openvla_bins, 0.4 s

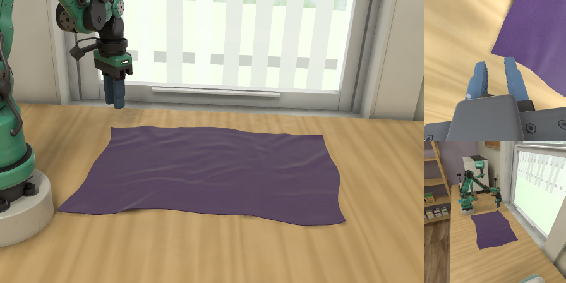R -189 -81 951, -4 90 44, 69 34 -63, 19. Camera 420, 4 -90 -44

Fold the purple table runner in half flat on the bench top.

124 142 133 125 123 121 64
